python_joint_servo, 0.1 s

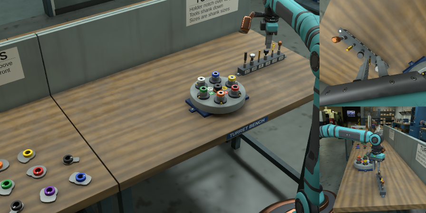R joints 21 8 87 0 85 -79, 695 -235 134, 0 1 -100, -85 52 0, 23. Base. Camera -675 1038 1102, 72 -37 -59, -47 -88 -3
arm.servo_j([0.358, 0.132, 1.526, 0.009, 1.480, -1.378])
arm.gripper.move(0.023)
base.move(0.000, 0.000, 0.000)

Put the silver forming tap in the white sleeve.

arm.servo_j([0.410, 0.208, 1.432, 0.000, 1.491, -1.455])
